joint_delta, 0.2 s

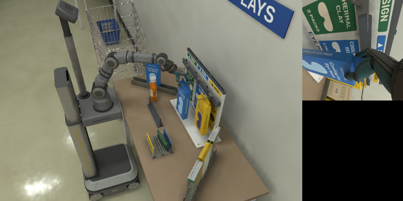R joints 15 21 -14 69 -5 41 -37, 559 -284 325, 2 -59 -81, 100 2 1, 28, tips 12 18 104, 20 58 106, 5 59 105. Torso joints 577. Base. Camera 23 -1406 1344, 20 71 -68, 95 -30 -3

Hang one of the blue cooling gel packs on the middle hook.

R490535496461488493517485t502513497i500492498m500494498 B500500500
